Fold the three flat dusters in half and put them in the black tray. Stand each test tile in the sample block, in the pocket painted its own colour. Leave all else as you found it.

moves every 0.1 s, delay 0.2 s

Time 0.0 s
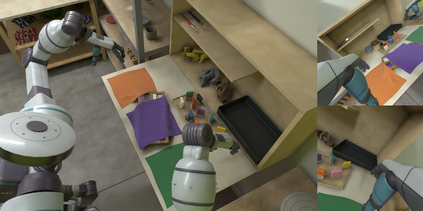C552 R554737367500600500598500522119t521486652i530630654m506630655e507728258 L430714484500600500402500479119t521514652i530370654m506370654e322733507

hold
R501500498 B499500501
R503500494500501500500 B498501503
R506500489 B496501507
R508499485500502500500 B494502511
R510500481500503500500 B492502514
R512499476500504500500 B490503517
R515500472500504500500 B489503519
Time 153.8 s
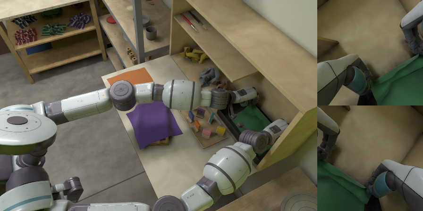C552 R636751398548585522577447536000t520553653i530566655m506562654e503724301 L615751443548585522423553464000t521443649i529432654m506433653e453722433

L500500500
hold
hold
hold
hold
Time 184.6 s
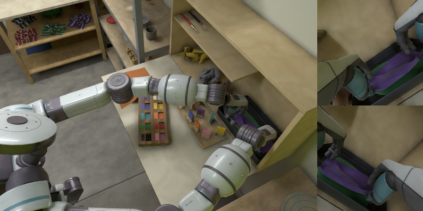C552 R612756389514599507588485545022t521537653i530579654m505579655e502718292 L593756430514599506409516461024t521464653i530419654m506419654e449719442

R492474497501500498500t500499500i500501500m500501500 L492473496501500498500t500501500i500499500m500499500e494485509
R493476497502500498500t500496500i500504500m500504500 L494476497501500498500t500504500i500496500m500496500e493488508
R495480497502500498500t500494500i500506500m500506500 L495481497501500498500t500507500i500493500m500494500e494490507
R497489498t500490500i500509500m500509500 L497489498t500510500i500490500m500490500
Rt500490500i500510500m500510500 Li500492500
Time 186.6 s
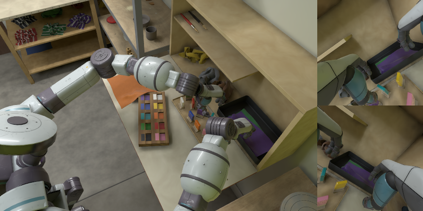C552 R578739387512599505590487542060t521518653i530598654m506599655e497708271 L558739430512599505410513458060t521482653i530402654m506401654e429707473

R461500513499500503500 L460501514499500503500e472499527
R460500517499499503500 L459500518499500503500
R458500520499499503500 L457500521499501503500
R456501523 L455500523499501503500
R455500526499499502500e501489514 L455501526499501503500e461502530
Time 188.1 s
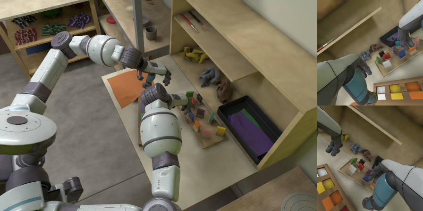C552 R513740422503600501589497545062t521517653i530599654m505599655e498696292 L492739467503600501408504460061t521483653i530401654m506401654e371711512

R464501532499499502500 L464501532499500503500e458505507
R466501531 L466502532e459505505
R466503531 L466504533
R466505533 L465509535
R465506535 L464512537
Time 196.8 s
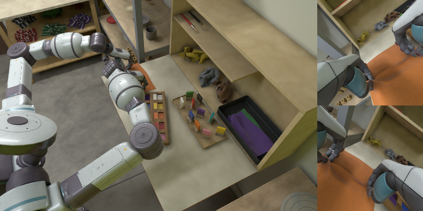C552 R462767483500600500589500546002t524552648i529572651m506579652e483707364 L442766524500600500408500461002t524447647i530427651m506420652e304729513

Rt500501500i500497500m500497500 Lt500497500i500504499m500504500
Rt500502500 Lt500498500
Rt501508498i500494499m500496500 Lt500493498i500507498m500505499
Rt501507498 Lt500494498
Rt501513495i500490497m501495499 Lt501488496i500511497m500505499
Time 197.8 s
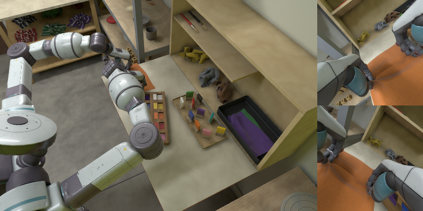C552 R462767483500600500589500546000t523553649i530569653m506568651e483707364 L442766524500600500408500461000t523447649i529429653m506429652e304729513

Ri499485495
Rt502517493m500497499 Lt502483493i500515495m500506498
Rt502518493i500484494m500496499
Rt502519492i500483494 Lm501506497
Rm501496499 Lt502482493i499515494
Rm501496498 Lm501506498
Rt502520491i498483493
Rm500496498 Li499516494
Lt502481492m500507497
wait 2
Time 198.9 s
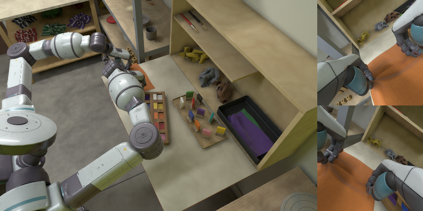C552 R461767483500600500589500546000t522553651i529569654m506565652e483707364 L442766524500600500408500461000t523447650i529429654m506431653e304729513

hold
R500497500 L500497501
R501492500 L500492501
R501486500 L500487501e501496501
R501483499 L500484500e502495501
R500480498 L501481499500500499500e502496501
R501479498501500499500 L501479498e502497502
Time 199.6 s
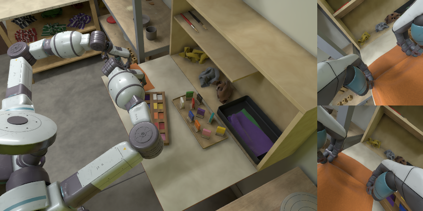C552 R462763483500600500589500546000t522553651i529569654m506565652e483705364 L442763524500600500408500461000t522447650i529429654m506431653e304729514

R502475498 L502476498501500499500e504496501
R503472497501500498500 L503472497501500498500e505496501
R504469495 L505469496e508495503
R505467494501500498500 L505467495501500498500e511494502
R506465494 L506466495e511493502
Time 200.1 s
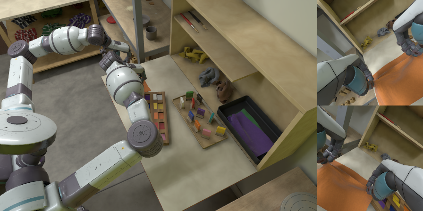C552 R463751482502600501589497546000t522553651i529569654m506565652e483699362 L443751523503600501408503461000t522447650i529429654m506431653e306726514

R506466494 L506466495501500499500e511493501
R505466495501500499500 L506466495501500499500e512491502
R505467495501500498500 L506467495501500498500
R505469495 L505468495
R504471495500500498500 L505471495500500498500i500517493
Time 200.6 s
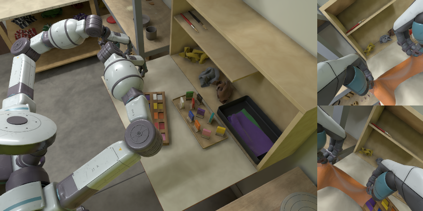C552 R466734479504600503589495546000t522553651i529569654m506565652e482691358 L446734521505600502408505461000t522447650i529429654m506431653e311723515

R504476496501500498500 L504476497
R503481497 L504480498501500499500
R502489498 L502488498501500499500
hold
hold
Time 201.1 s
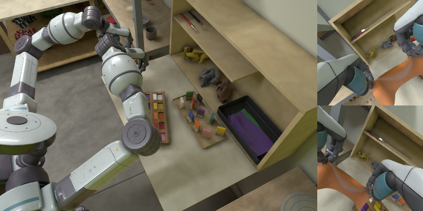C552 R467722477507600504589492546000t522553651i529569654m506565652e480684355 L448721519508600503408508461000t523447650i529429654m506431653e317720516

R500500500500500499500
hold
hold
R500500500
hold
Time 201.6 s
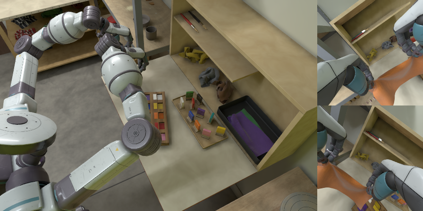C552 R468721477508600504589491546000t522553651i529569654m506565652e480683355 L448721519508600503408509461000t523447650i529429654m506431653e317719516

hold
hold
hold
hold
hold
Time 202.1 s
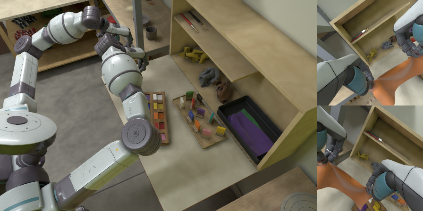C552 R468721477508600504589491546000t522553651i529569654m506565652e480683355 L448721519508600503408509461000t523447650i529429654m506431653e317719516

hold
hold
hold
hold
hold
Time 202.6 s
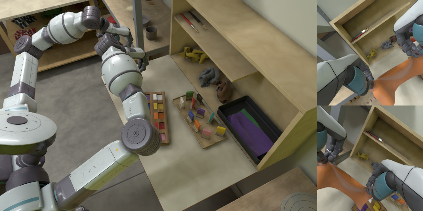C552 R468721477508600504589491546000t522553651i529569654m506565652e480683355 L448721519508600503408509461000t523447650i529429654m506431653e317719516

R505499493 L505499493
R510498486 L510498486
R515497479 L515497479501500499500
R517497476501500499500 L517497476
R518496474 L518497474
R519496472 L519497473500500499500e519490501
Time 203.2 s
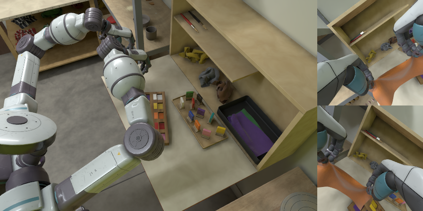C552 R472721471508600504589491546000t522553651i529569654m506565652e483683350 L452720513509600504408510461000t523447650i529429654m506431653e320719516

R520496470 L521496471
R522496469500500499500 L522495469
R523496467 L523496467500500499500
R524497466 L524496466501500499500
R525497466 L525497466501500499500
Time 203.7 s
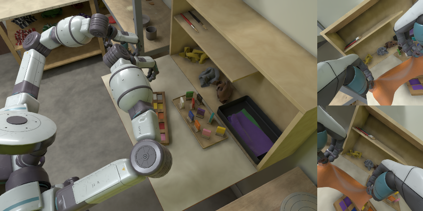C552 R481719457510599505588489546000t522553651i529569654m506565652e489684335 L462718499510599504409511461000t523447650i529429654m506431653e331715517

R525496466500500499500 L525497466e530488498
R526496466 L526497466500500499500
R526497466 L526496466
R527498466500501499500 L526497466500500499500
R527498467 L527498468501500499500e533490494
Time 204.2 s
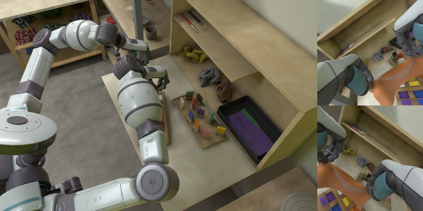C552 R494717440511599506588487546000t522553651i529569654m506565652e494686317 L475717481512599505409513461000t523447650i529429654m506431653e346710516

R528498467501500498500 L527498468501500498500e534489492
R529498467501500498500 L529498467501500497500e534489491
R532498465501500497500 L531499466501500497500e536491490
R533499465501500498500 L533500465501500497500e540491487
R536499464501500497500 L536499465501500497500e541490485
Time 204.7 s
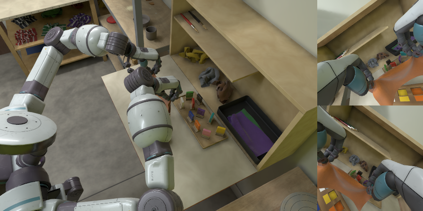C552 R508716423514599507588485545000t522553651i529569654m506565652e496690298 L489716465514599506409516461000t523447650i529429654m506431653e364705513

R538500464501500497500 L538499464501500497500
R540499464502500497500 L539498465502501497500
R541499465502500498500 L539499466502500497500
R541499466502500498500 L540500467501500497500e540492478
R541499468501500497500 L541500469501500497500e538492477
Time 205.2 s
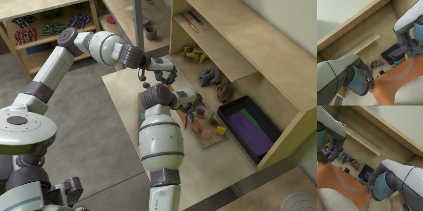C552 R526715406518598509587480545000t522553651i529569654m506565652e496696279 L507715447519598508410520462000t523447650i529429654m506431653e385700505

R541499471501500497500 L541499471501500496500e537494476
R541500473501500497500 L540499473501500496500e536496475
R540501476502500497500 L540500477502500497500e532496476
R540500479502501496500 L539500481502500497500
R539499482502501495500 L539500484502500495500
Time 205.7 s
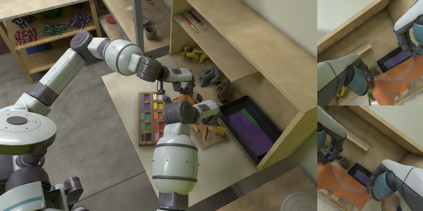C552 R547715391522597511586475545000t522553651i529569654m506565652e494702265 L527715432523597510411525462000t523447650i529429654m506431653e404697493

R540501484503500494500 L540501486503500493500
R542502486504500493500 L542502488503500491500
R545503487504500492500 L544502489503500491500e525503477
R546503489504500492500e500509495 L546503491504500491500e523503477
R546503492504500492500e501508499 L546502493504500492500e523504476
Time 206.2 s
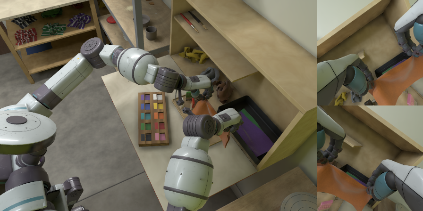C552 R568715383530594516584466543000t522553651i529569654m506565652e493707259 L548715424532594513414534463000t523447650i529429654m506431653e419698481

R545502495504500492500e502508503 L545503496503500492500e521507478
R544505499504500492500 L543504500503500491500
R541506503504500492500 L541506505504500491500
R538506507504500492500 L538506509504500492500
R535506511503500493500 L535505513503500493500e512510488
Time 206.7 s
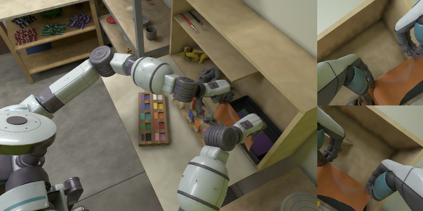C552 R591717380541588521579453540000t522553651i529569654m506565652e494712260 L571717421543588518419547465000t523447651i529429654m506432653e431700469

R533507514503500494500 L533507515502500494500
R532510516502500495500 L532510517502500495500
R533513516502501495500 L533513518502500495500e512514486
R533515516502501495500 L534515518502500495500e511513485
R533517516503500495500 L533516518502500495500e512512483
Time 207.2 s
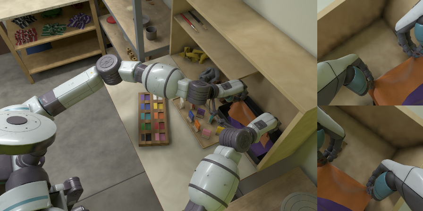C552 R608720386549583525574445538000t522553651i529569654m506565652e498716269 L589720427551583522424556467000t523447651i529429654m506432653e438706460

R532518515502500495500 L531517517502500495500
R531516514502500495500 L530516517502500495500
R527517514502500496500 L527518515502500495500
R525516513503500496500 L526515515503500495500
R522514511502500496500 L522514513503500495500
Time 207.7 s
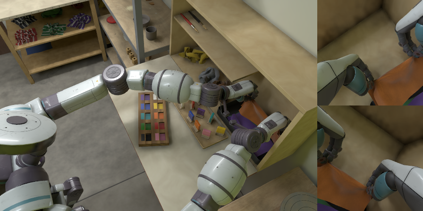C552 R625728393555579528570438536000t522553651i529569654m506565652e501721282 L605728434557579524428562469000t523447651i529429654m506432653e445713451

R518511509502500496500 L518511511502500496500
R511505506 L510507508
R504502502501501498500
hold
hold
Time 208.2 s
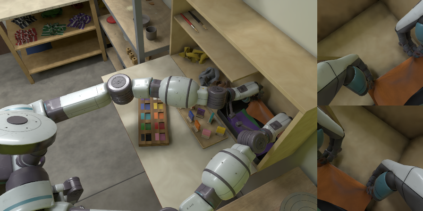C552 R634734398559575530567434535000t522553651i529569654m506565652e503725293 L615734439561575526431566471000t523447651i529429654m506432653e450719441

hold
hold
hold
hold
L500499500
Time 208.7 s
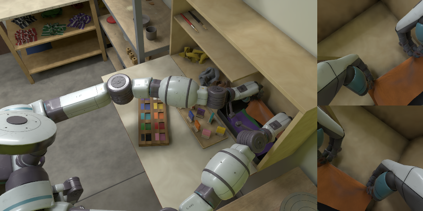C552 R634734398560574530566433534000t522553651i529569654m506565652e503726293 L614733439561575526431567471000t523447651i529429654m506432653e450719441

hold
hold
hold
hold
hold
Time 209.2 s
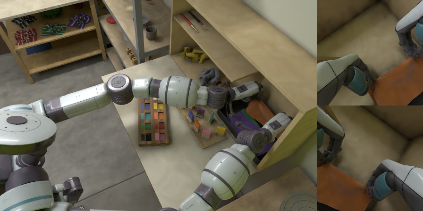C552 R634733398560574530566433534000t522553651i529569654m506565652e503726293 L614733439561575526431567471000t523447651i529429654m506432653e450719441

hold
hold
hold
R499504499 L499504500
R498507499499500501500 L498508500
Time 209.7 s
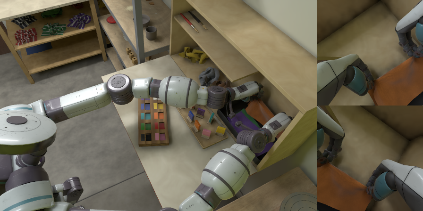C552 R634733398560574530566433534000t522553651i529569654m506565652e503726293 L614733439561575526431567471000t523447651i529429654m506432653e450719441

R497511498 L497511499500500501500
R496511498499500501500 L496512498e499501506
R494513496499500503500 L493512497499500503500
R492511495498500504500 L490511496498500505500
R488510494497500505500 L487509496497500506500
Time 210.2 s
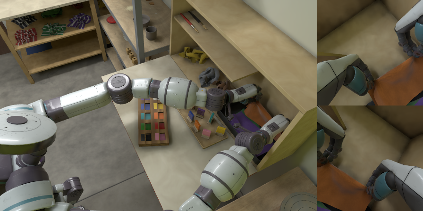C552 R632738397558576529567435535000t522553651i529569654m506565652e503728291 L613738438561575526431566471000t523447651i529429654m506432653e449720443

R485510494497500505500 L485510494497500505500
R484511493497500506500e498495486 L484511494497500505500
R485512492497500506500e498494486 L485512494497500506500
R486513493497500507500 L486513493497500507500
R486514493496500508500 L486514494497500508500
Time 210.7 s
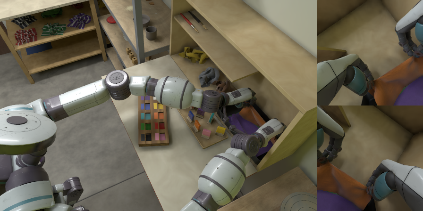C552 R625743394552582526573442537000t522553651i529569654m506565652e502727286 L606743435554581522425558468000t523447651i529429654m506432653e447721449

R486515493496500508500 L486515494497500509500
R486516494496500508500 L486516494496500509500e498497504
R486516494496500508500 L486516494496499509500
R487515494495500509500 L487514495497500508500
R489513494495500509500 L489513496497500509500
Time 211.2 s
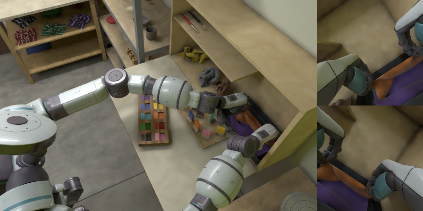C552 R618751391541589521579454540000t522553651i529569654m506565652e501726281 L598751432542589518418546465000t523447651i529429654m506432653e445721453

R492511496496500508500 L491511497496500508500
R495506498 L495507498
R498502499499500502500 L498503500499500502500
hold
hold
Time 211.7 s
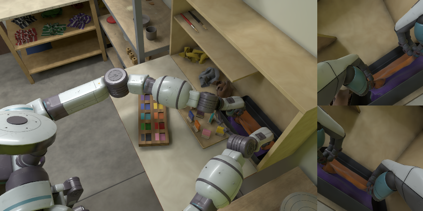C552 R613756388531594516584465543000t522553651i529569654m506565652e501724280 L594756430532594513414535463000t523447651i529429654m506432653e444721454

hold
R499501499498500502500 L498500500499499503500
R497501498497500505500 L496501499498499505500
R495501498497500506500 L495500499498500506500
R494501498497500506500 L494501499498500506500
R495501499497500506500 L495501499497500507500
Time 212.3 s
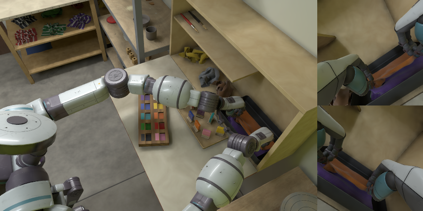C552 R612757388528595514585469543000t522553651i529569654m506565652e501724281 L593756430529595512413531462000t523447651i529429654m506432653e445721453

R496500499497500506500 L495501498497500506500
L497500499498500504500
R499501499
hold
R500500499
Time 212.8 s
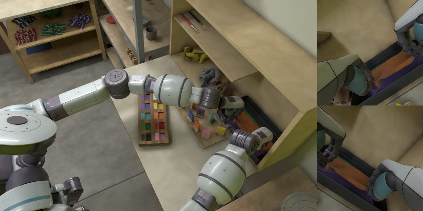C552 R609757387519598510587479545000t522553651i529569654m506565652e501722284 L590757429520598508410521462000t523447650i529429654m506432653e446720451

hold
R501500500499500501500t502518493i500484494m500497499 L501501501500500501500t501486494i500513495m500504498
R501501500499500502500t501508498i501491497m500500501 L501501501499500502500t501489496i500511496m500503498
R502501501498500503500t500495501i501500499m500506502 L502501501499500503500t500491497i500510497m500502499
R502501501498500503500t499491502i501503500m500507502 L502501501499500504500t500498500i500505499m501500500
R503500502498500503500t499489502i500503500m500507502 L503501501499500503500t499508502i500498500m500495501
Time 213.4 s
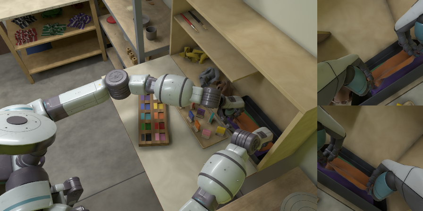C552 R609757387517598509587480545000t522553651i529569655m506565652e502722285 L590757429518598507410520462000t523447651i530429654m506431653e446720449

R503500501t499489502i500507501m500507501 L503500501499500502500t499512502i500495500m500493501
R503499502499500502500t500495500i500504500m500504500 L504499502499500502500t499511502i500495501m499495501
R503499503t500495500i500506500m500505500 L504499501t499510501i500494501m500495501
R504498503499500502500t500499500i500502500m500501500 L504499501499500501500t500504500i500498500m500498500
R503499501t500496500i500504500m500504500 L503499502500500501500t500505500i500495500m500495500
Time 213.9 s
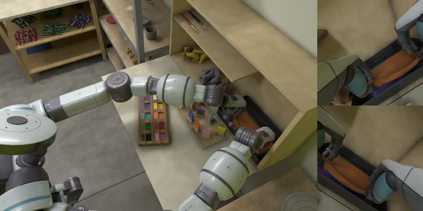C552 R611758388513599506588486545015t521540653i530575655m506575654e502721289 L591757430513599506409514461012t522458653i530425654m506425654e448720445

R501496501 L501496501t500501500i500499500m500498500
R499493500500500499500t500494500i500505500m500506500 L499492499501500499500t500504500i500496500m500496500
R497486498501500498500t500498500i500502500m500502500 L496486498501500498500t500502500e496491508
R494481497502500497500t500496500i500504500m500504500 L494480498501500497500t500505500i500494500m500495500e494489512
R493477497502500497500m500502500 L493476497501500497500t500502500i500498500m500498500e493487512
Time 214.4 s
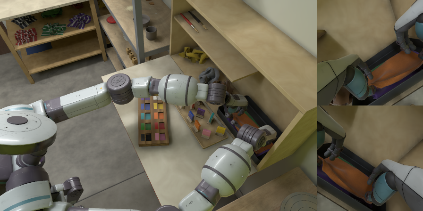C552 R612756388511599506588487545024t521536653i530580654m506580654e502720293 L592756430512599505409513461022t521463653i530421655m506420655e449719442

R493476496501500497500t500494500i500506500m500505500 L493476496501500497500t500505500i500496500m500496500e493488511
R494476497501500497500t500498500i500502500m500502500 L494477496501500497500t500502500i500498500m500498500
R494480497501500497500t500495500i500505500m500505500 L494480498501500497500t500505500i500495500m500495500
R495486498t501495500i500505500m500505500 L496486498501500498500t500506500i500494500m500494500
R498493499501500499500 L498493499
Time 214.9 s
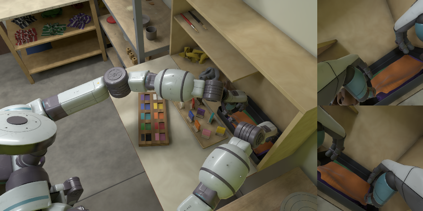C552 R609745387517598508587481545035t521530653i530586654m506586654e501716287 L590745428517598507410519461033t521469653i530415655m506415654e446713448

hold
Rt500499500
hold
R498499499500500501500t500498500i500501500m500501500 L498499499t501499500i500502500m500501500
R490497494499501502500 L490499497499500502500t501496500
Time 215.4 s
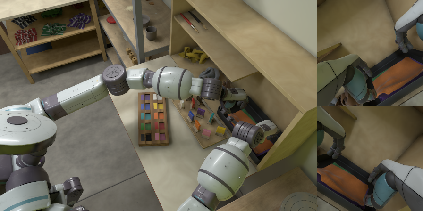C552 R608741386519598509587479545045t522525653i530591654m506591654e501715284 L588741428519598508410521462045t521474653i530409655m506409655e445712449

R481495488499501503500i500501500m500502500 L480498495498500503500t500498500i500501500
R472493481499501503500t500498500i500502500m500502500 L471498493498500504500t500498500i500502500m500501500
R466492478499501503500m500502500 L465497491498500505500t500493499i500505499m500503499e485492524
R463492475498501504500t500498500i500502500m500502500 L463497489498500506500t500498500i500503500m500503500
R462492474498501504500e489491465 L462497490498500506500t500496500i500502500m500502500
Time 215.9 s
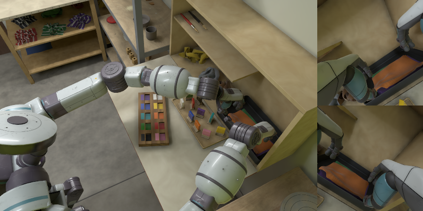C552 R601740382516598508588482544048t522524653i530592654m506592655e500714278 L582741426516598506409517461041t521472653i530411655m506410654e442711455

R463493475498501504500t500497500i499503500m500503500 L465499490498500505500t501490498i500507499m500504499
R464495476498501504500t500498500i499501500m500501500 L468500492498500505500t500499500i500502500m500502500
R466498476498501505500t500497500i500503500m500503500 L472502492498500505500t500501500m500501500
R468499476t500499500i500501500m500501500 L475505493498500504500t500499500i500501500m500502500
R469499476499500503500t500497500i500503500m500503500 L478507493498500503500t500502501i500499501m500502501
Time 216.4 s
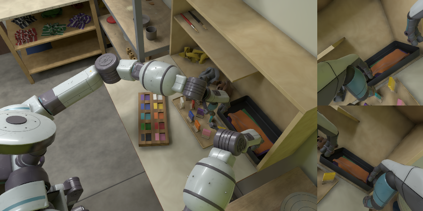C552 R582736370512599505590487542054t521521653i530595654m506596655e494711260 L563740422509600504409510461025t522463652i530419654m506415654e435708466

R468499476499500503500t500499500i500501500m500501500 L479509495499500503500t500499500i500501500m500501500e492501511
R468498475499500503500t500497500i500503500m500503500e485500472 L480510495499500503500t499502501e492501510
R468500475499500503500t500499500i500501500m500501500e484500471 L480511495t500499500m500501500e493503510
R468499475499499503500t500497500i500503500m500503500 L482511495499500502500t500495499i500504499m500502499e495504508
R469499475t500499500i500501500m500501500 L484511496499500503500t500499500i500501500m500502500e495503507
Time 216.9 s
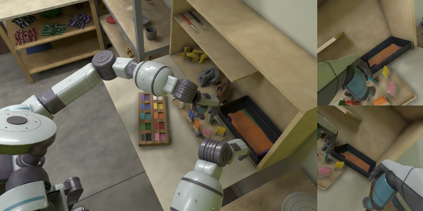C552 R566736358508600503590492542059t521518653i530598654m506598655e487712246 L552743419504600502408504461028t522466653i530418654m506416654e431709472

R470499475499500503500t500497500i500503500m500503500 L487510497499500503500t500498500m500501500
R471499476499500503500t500499500i500501500m500501500 L489508498499499502500t500494499i500503500m500501500
R472499478499500503500t500497500i500503500m500503500 L493505498t500501500i500500501m500501500
R474499479t500499500i500501500m500501500 L497502499500500501500t500497500i500502500
R476500480499500503500t500497500i500503500m500503500e485499482 Lt500504501i500498500
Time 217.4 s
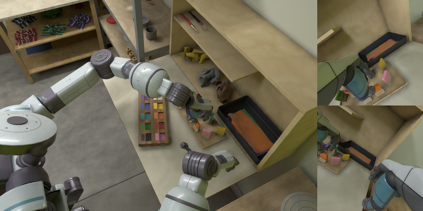C552 R551735346504600502590495542065t521515653i530601654m506601655e479714232 L544748417501600500408501460023t522462653i530420654m506418654e428711476

R479500481t500499500i500501500m500501500e486499484 Lt500503501
R481499484499500503500t500496500i500503500m500503500
R483500487
R490500492499500502500
hold
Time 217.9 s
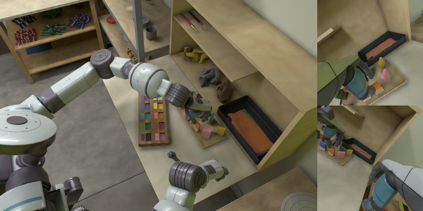C552 R539735336501600501591498542070t521513653i530603654m505604655e471715223 L543749416500600500408500460024t521464653i530420654m506419654e428711476

hold
hold
hold
L500503498
L500506497t500497499
